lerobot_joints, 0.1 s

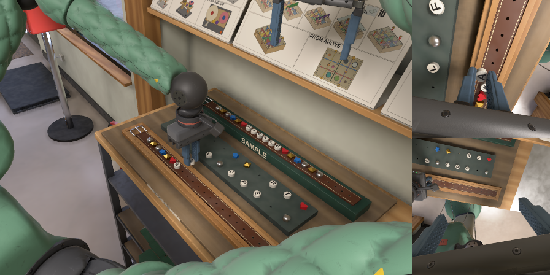R joints 4 133 29 106 142 -101 32, 509 -388 460, 0 0 -100, 0 -100 0, 110. L joints 128 14 -110 118 -61 66 -21, 536 -132 81, 1 -1 -100, -93 38 -1, 17. Torso joints 490. Camera -80 -501 683, 71 37 -59, 47 -88 1
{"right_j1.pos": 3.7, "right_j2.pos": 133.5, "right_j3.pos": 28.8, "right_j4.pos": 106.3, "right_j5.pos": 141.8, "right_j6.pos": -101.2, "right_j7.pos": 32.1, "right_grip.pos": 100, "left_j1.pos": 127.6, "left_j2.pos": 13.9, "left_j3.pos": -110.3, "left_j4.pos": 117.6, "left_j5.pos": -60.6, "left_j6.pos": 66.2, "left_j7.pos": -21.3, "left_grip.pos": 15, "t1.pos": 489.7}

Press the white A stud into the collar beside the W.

{"right_j1.pos": 3.7, "right_j2.pos": 133.4, "right_j3.pos": 28.8, "right_j4.pos": 106.3, "right_j5.pos": 141.8, "right_j6.pos": -101.2, "right_j7.pos": 32.1, "right_grip.pos": 100, "left_j1.pos": 128.0, "left_j2.pos": 15.7, "left_j3.pos": -110.9, "left_j4.pos": 120.1, "left_j5.pos": -61.2, "left_j6.pos": 65.7, "left_j7.pos": -21.8, "left_grip.pos": 0, "t1.pos": 489.4}
